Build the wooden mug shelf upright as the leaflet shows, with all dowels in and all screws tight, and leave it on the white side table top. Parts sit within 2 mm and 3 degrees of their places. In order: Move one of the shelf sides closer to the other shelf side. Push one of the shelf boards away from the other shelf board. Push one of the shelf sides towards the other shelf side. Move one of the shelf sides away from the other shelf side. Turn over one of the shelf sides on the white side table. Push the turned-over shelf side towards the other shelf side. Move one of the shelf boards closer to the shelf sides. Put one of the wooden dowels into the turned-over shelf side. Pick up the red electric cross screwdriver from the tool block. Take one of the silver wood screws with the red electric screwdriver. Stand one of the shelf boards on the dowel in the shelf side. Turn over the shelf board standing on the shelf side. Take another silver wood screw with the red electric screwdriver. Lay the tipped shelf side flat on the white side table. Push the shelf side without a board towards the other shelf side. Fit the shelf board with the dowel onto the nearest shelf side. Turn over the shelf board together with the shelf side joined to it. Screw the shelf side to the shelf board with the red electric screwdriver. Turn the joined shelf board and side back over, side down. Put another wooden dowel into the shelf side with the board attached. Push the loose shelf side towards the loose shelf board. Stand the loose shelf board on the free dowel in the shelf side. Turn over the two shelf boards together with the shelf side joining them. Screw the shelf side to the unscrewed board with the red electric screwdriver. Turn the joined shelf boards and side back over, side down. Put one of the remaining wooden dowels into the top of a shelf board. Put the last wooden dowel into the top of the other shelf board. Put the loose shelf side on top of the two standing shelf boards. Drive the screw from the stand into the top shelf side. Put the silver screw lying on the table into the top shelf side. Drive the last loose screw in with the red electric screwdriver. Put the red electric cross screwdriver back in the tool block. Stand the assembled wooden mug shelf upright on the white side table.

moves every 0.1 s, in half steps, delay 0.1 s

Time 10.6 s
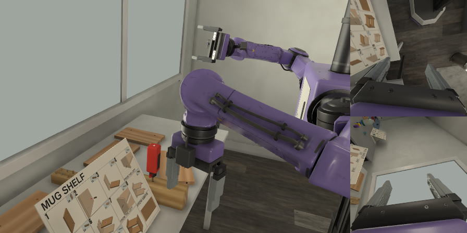C520 R518524510417489446509401507094e639541576 L512588375500600500577500436094e572545318

R511670682507578429500
R543682658508566419500
R572684629506556411500
R596676602503544408500e542510488
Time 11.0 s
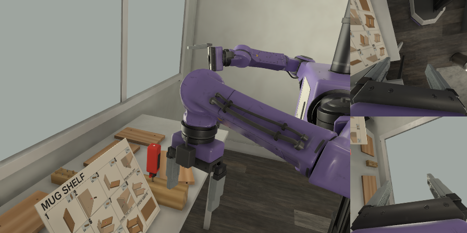C520 R516548540403519489480402508094e648548575 L513588375500600500577500436094e572545318

R613660576499534409500e537502490
R628642555497526409500e532496489
R636620538496518412500e528496490 L500500500
R641598526495512416500e523498493
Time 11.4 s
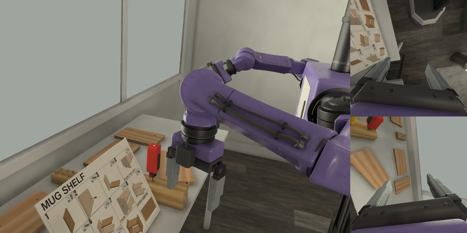C520 R532574555423563508439423516094e655549573 L513588375500600500577500436094e572544318

R638576519494504421500e521494492
R634554516496496426500e518492491
R625536516495488433500e518488491
R613518517497484440500e516488491
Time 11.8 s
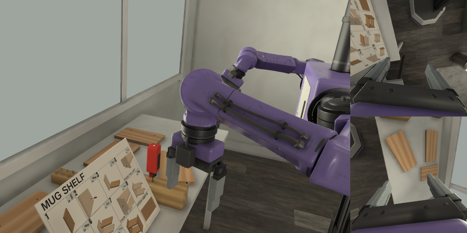C520 R554588558457590509413456521094e659549571 L513588375500600500577500436094e572544318

R600506515496480449500e512486492
R584498516496480457500e511488495
R568492514496480466500e509488495
R556490513496480472500e507488496
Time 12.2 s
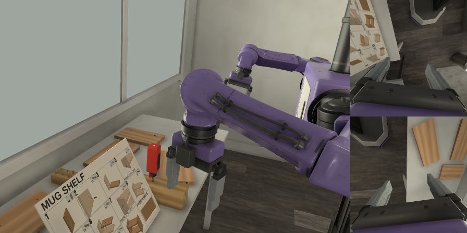C520 R571591561484599504402484512094e662547570 L513588375500600500577500436094e572545318

R543490511496484478500
R532490510496486485500
R523492506497490488500
R516494504
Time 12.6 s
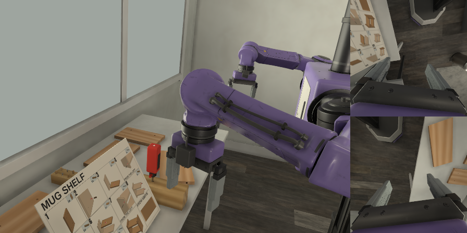C520 R579589563497600501400497503094e664545569 L513588375500600500577500436094e572545318

hold
hold
R500500500
hold
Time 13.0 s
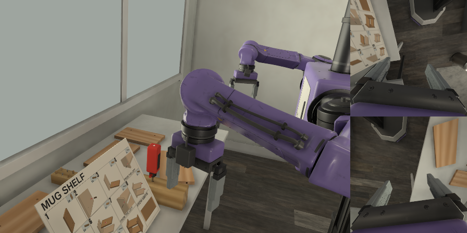C520 R581588563500600500400500500094e664545569 L513588375500600500577500436094e572545318

hold
E499503
E495519
E489542
E485558
E486553
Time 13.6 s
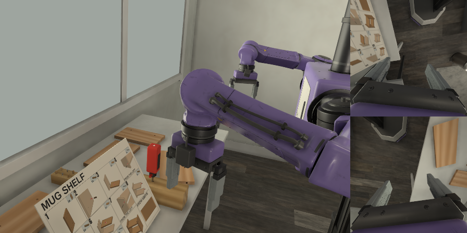C520 R581588563500600500400500500094e664545569 L513588375500600500577500436094e572545318

hold
hold
hold
hold
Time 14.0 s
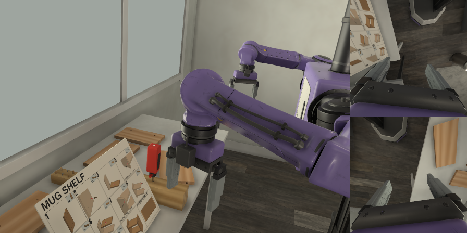C520 R581588563500600500400500500094e664545569 L513588375500600500577500436094e572545318

hold
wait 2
B504500505
B515500518
B531501536
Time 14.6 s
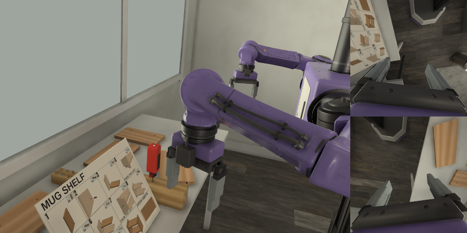C520 R580588563500600500400500500094e663545569 L513588375500600500577500436094e572545318

B544502552
R482504501 L485506500 B551503560
B552503560
B545502552
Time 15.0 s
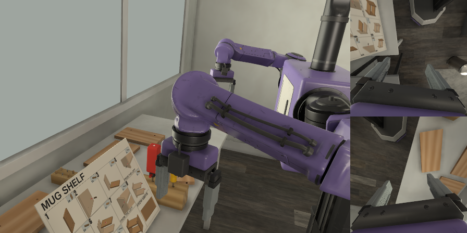C520 R548588561500600500401500486094e629545577 L507588365500600500585500447094e574545316

B532501537
R514496498 B516500518
B509500504
R514498503 L508496503 B515500497
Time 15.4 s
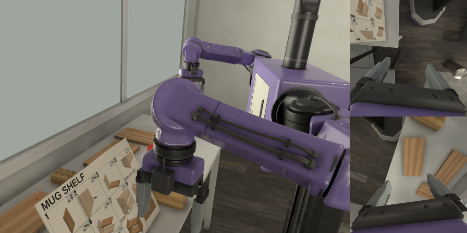C520 R519589554501600500403501475094e599545581 L501589355501600500590499457094e575545315

B528500495
R488504501 B540500493
B550500491
B558500489
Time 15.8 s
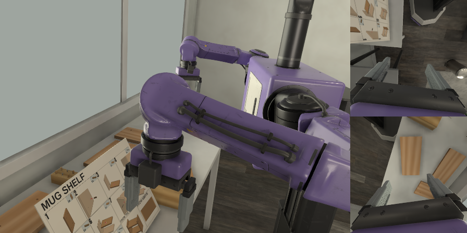C520 R513588556499600500403499476094e591545582 L492588358500600500590500456094e563545316

B564499488
B566499488
B565499490
B562500491
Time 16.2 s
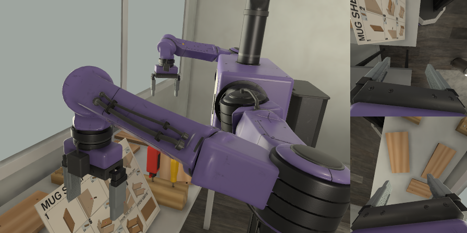C520 R490588562500600500402500480094e570545585 L462588364500600500588500453094e532545320

B556500491
B548500491
B537500492
B525500495
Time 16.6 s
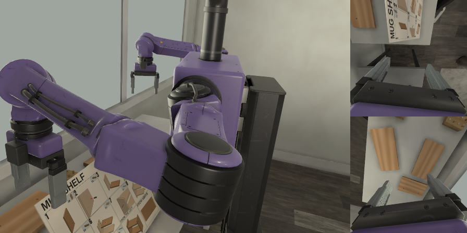C520 R468589567500600500402500482094e550545588 L435589370501600500587499451094e506545324

B512500498
hold
hold
hold
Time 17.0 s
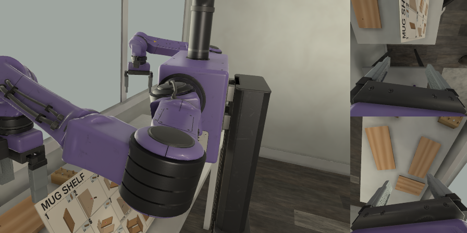C520 R463589569500600500401500483094e544545589 L428589373501600500587499450094e497545326

hold
hold
hold
hold
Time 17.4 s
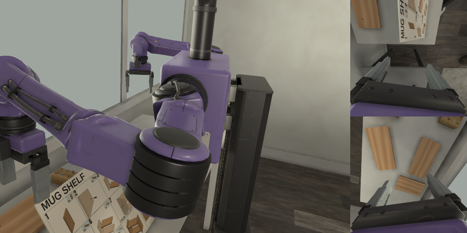C520 R463588569500600500401500483094e544545589 L429589372500600500587500450094e498545326

hold
R476522468500506502460 L479524520510496498460
R450544435501512504460 L456548542520492499460
R428564409501516506460 L437568560528488497460
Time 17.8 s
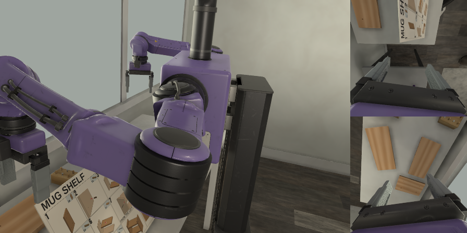C520 R463589568500600500401500483079e544545589 L429589373500600501587500450085e497545326

R418570399501518506460 L428576565530486497460
R417572395499518506460 L428578565532486497460
R421570394499518508479 L430576567532486499485
R423570394499518508500 L432576566530486499500
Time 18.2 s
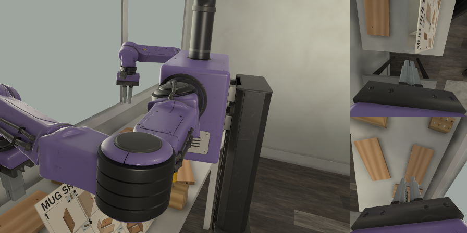C520 R451599554497600501400497493012e527549592 L418600382502599516590505457000e487548327

R421570394499518508500e373548479 L430574567530484499500
R421572394499518508500 L428576563526486500500
R419574394499518508500 L425576562525486502500
R419572394499520508500 L425576560517488503500
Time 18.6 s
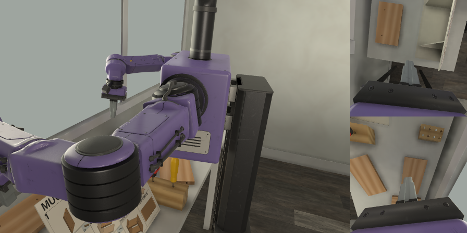C520 R438611537494600502400494503000e506556590 L407612393502595532593510465000e476551330

R421572394499520508500 L425576558511490504500
R421572394499518508500e392558427 L424576556503492508500e429542547
R421572394501518508500e401558420 L424578552493494509500
R419572396501518508500e407558410 L423576546484496513500
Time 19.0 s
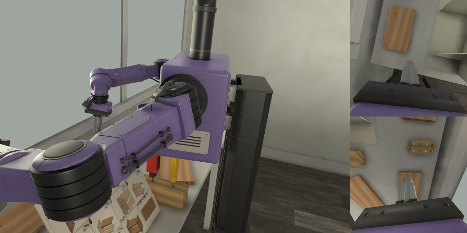C520 R425622520491600503401490513000e487564581 L395625402499592539595513471000e465557336

R419572396501518508500 L426572539476496514500
R421572396499518508500 L428570533468498516500
R421574396499518508500 L432568530464500516500
R424578399499518508500 L437574525464502514500
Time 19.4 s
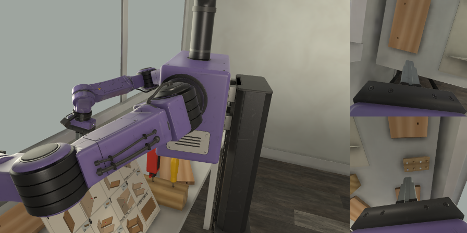C520 R412634504488599504403487523000e472572566 L383637409493595529594516471000e454563346

R429588407499518508500 L445580522466502514500
R445604426e476558397 L456592516473500511500
R463614450499510506500e493560414 L469596511479500510500
R481590473e505546444 L485576507
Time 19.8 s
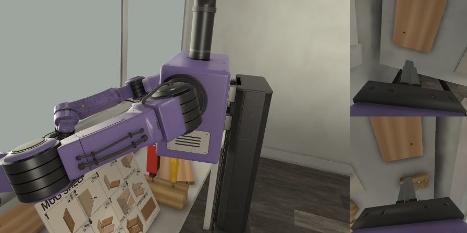C520 R401648488485599506407484532000e464580548 L374649413486598511593517467000e444567358

R492552489e505526471
R498520498500500502500e505512491
hold
hold
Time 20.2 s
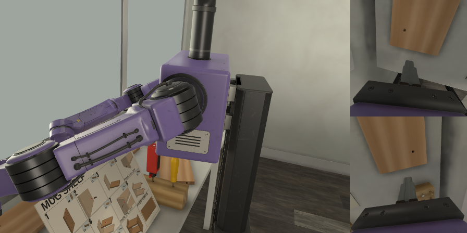C520 R398659485484599506408483534000e464586540 L372659414484599506593517466000e442571364

hold
R500528500 L501528504
R502554500 L501554508
R502572498 L504572511500502500500
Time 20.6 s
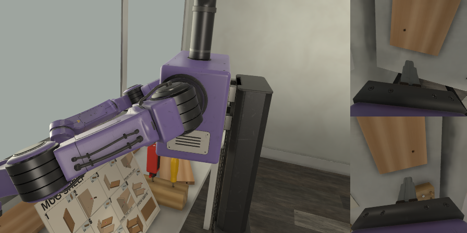C520 R398660485484598506408483534000e464586540 L372660414484598506593518466000e442571364

R500572498 L504572510
R496554490 L504554513
R495536485 L507536517
R494516479 L510516521
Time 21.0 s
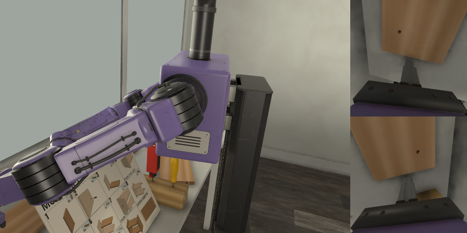C520 R398671485484599506407483534000e466590535 L373671415484599506592517466000e442577369

R495506481 L509506519
R495502485 L507502517
R495500485 L505500515
L505502517
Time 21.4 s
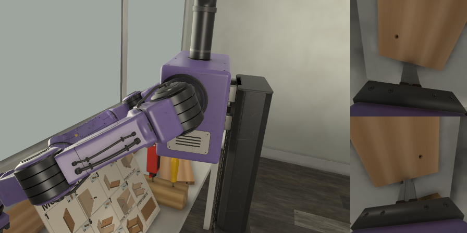C520 R397673482484598507408483534000e465591531 L373673417483598505592518466000e441578370

R495500483
hold
hold
hold
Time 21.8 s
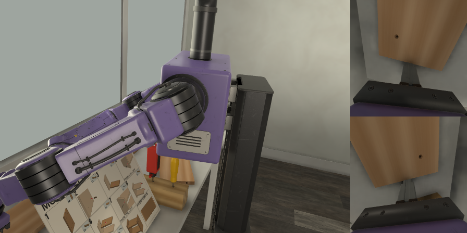C520 R397673482484598508408483534000e465591531 L374673417483598504592518466000e441578371

R497480484 L507480519
R500458488 L512458520e503486481
R512428498 L524430530504500499500
R526406510494496503500e502472573 L542410542
R542392521e510466592 L558394555504498499500
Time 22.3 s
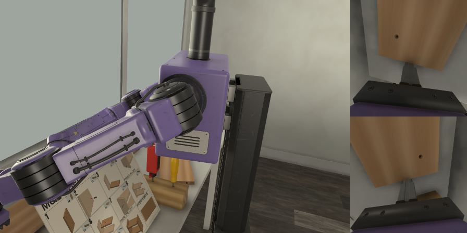C520 R397669483485598508408483534000e464589534 L374669417483598504592517466000e442576368

R550384530494494503500e512460595 L569386561504498497500
R552380534496494501500e516452595 L572384565504496497500
R555378535496492501500e519448588 L574382564
R557378535e522446581 L576382564506498497500
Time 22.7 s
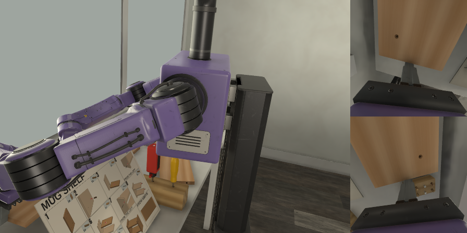C520 R405652489484598507407482533000e466583549 L383652424482598503593518468000e443568361

R557378535496492501500e525444577 L578380566506498497500
R557378535e526444571 L578380566506498497500
R557378535496492501500e530442568 L578380566504498497500
R557378535e533442563 L576380566504498499500
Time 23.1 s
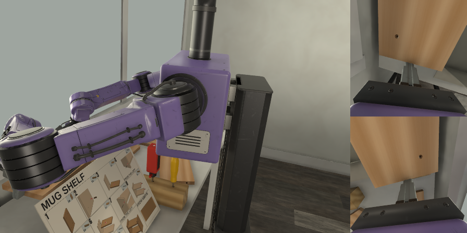C520 R414634497484598507406482530000e470574563 L393634431483598503594518471000e443561358

R557378535496492501500e536442559 L576380564506498499500
R557378535e540444554 L578380564506498499500
R557378535496492501500 L578380564506498497500
R557378535 L578380564504498497500
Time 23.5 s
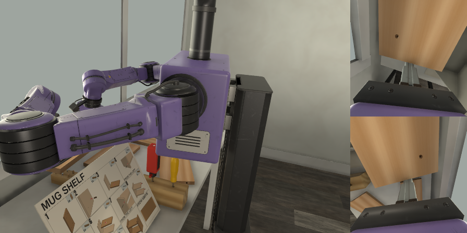C520 R423615506484598507406483528000e477564573 L404615439482598503595518474000e442553358

R554386531494492501500 L574386562504498497500
R540416520 L557416549
hold
hold
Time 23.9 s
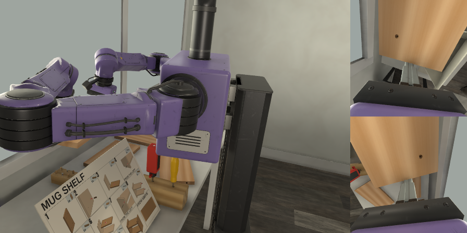C520 R432598513484598506405483525000e484555581 L414598446482598502596517476000e439545362

R499490484 L509492517
hold
hold
hold
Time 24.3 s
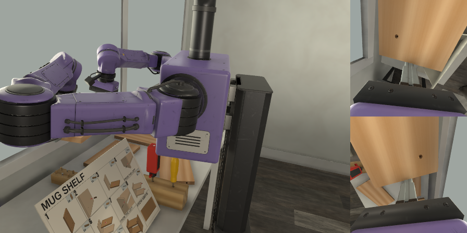C520 R433596514484599506405483525000e485554581 L416596447483599501596517477000e439544363

hold
B499500502
B498500505
B498500507
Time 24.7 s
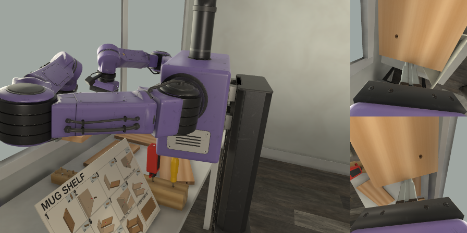C520 R433596514484599506405483525000e485554581 L416596447483599501596517477000e439544363

B497500509
B496500511
B496500514
B496500515
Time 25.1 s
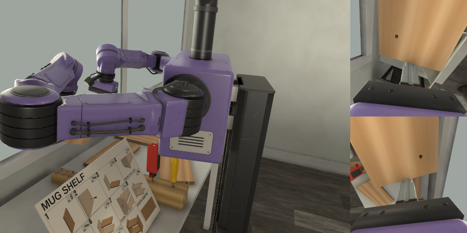C520 R433596511484599506404483523000e484554580 L417596444483599501596517479000e442544360

B495500516
B494500516
B494500517
B494500518
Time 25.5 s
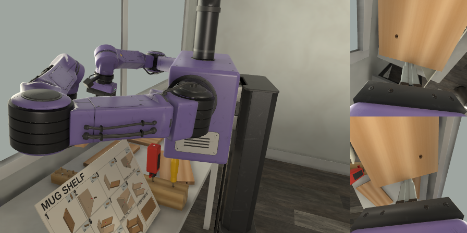C520 R432596507484599505403483518000e480554577 L420596438483599500597517483000e449544356

B494500518
B494500517
B494500517
B494500516
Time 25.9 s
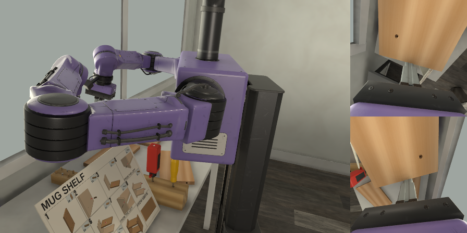C520 R433596501484599504402483513000e476554574 L424596432483599499598517488000e457544352

B495500515
B495500514
B496500512
B496500510
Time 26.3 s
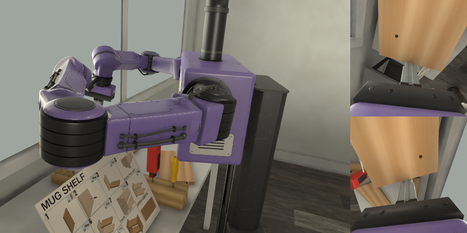C520 R433596496484599503402483509000e473554571 L427596427483599499598517493000e464544348

B497500508
B498500506
B499500503
hold
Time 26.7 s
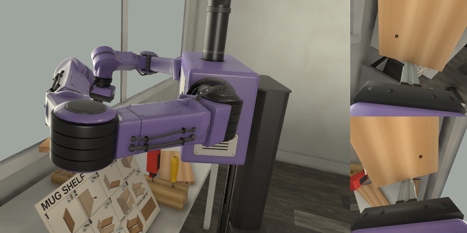C520 R433596494483599503402483506000e472554570 L429596424483599498598517495000e468544347

B500500502
B499500504
B498500507
B496500509
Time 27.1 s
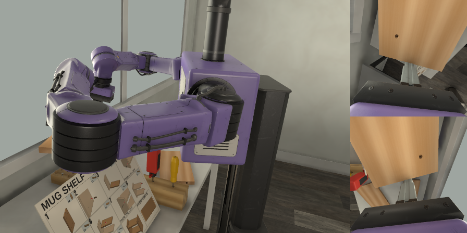C520 R433596493484599503402483506000e471554569 L430596424483599498598517496000e469544346

B496500512
B495500514
B495500516
B494500516
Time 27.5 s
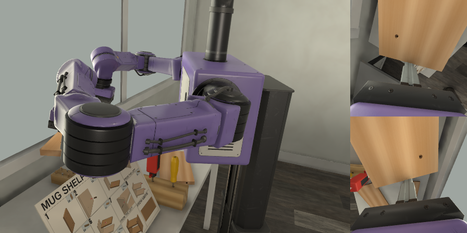C520 R434596490483599502401483503000e469554567 L433596420483599497599517499000e474544344

B494500517
B494500517
B494500517
B495500516
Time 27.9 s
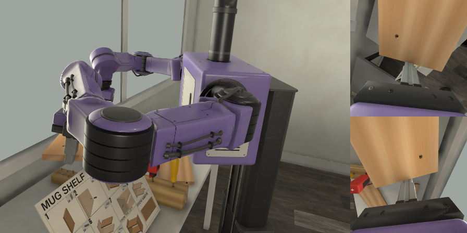C520 R435596484483599501401483498000e466554564 L437596415483599497598517504000e482544341

B495500516
B495500514
B496500512
B497500509
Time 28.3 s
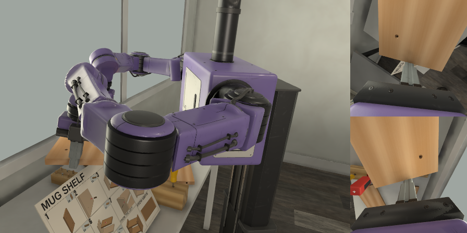C520 R435596480483599501402483493000e463554560 L441596410483599496598517509000e489544338

B498500507
hold
B499500502
B499500502
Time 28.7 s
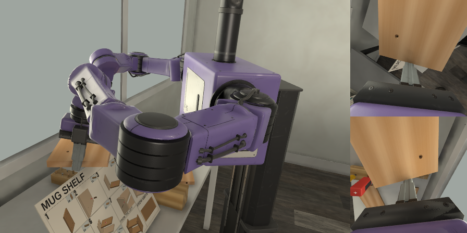C520 R436596477483599500402483491000e462554559 L443596408483599496598517511000e493544337

B498500504
B498500507
B497500510
B496500512
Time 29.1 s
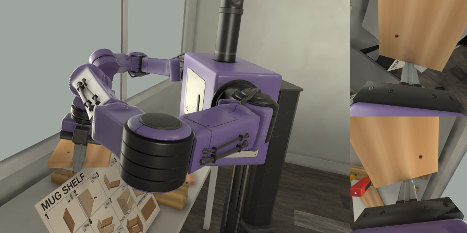C520 R436596476483599500402483490000e462554558 L444596407484599495598517512000e495544337

B495500514
B495500515
B494500517
B494500517
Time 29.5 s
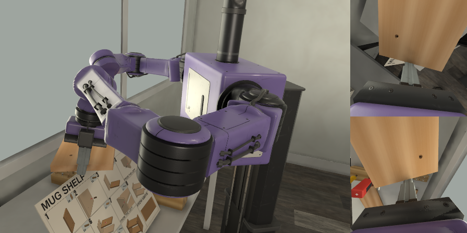C520 R437596472483599499402483486000e460554555 L448596404484599495597517516000e501544335

B494500518
B494500517
B494500516
B495500515
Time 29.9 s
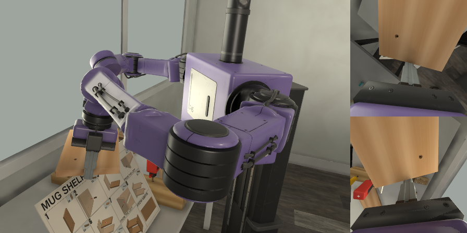C520 R439596467483599499403483481000e457554551 L453596399484599494596517520000e510544334

B496500514
B496500511
B497500508
B498500506
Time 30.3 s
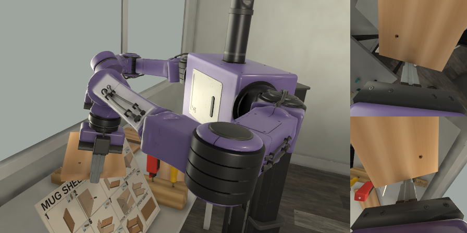C520 R441596463483599498404483477000e455554547 L457596396484599493596517524000e517544333

B499500504
hold
B499500501
B499500502
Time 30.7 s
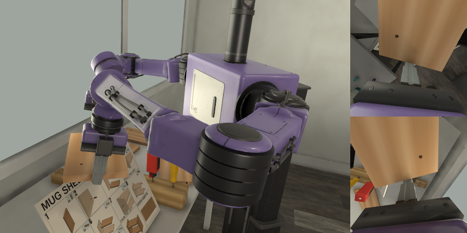C520 R441596462483599498404483476000e455554546 L459596395484599493595517526000e519544332

B499500503
B499500504
B498500505
B498500507
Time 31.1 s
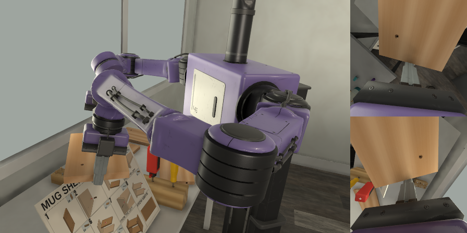C520 R442596461483599498405483475000e455554546 L460596394484599493595517526000e520544332

B497500508
B497500509
B497500509
B497500510
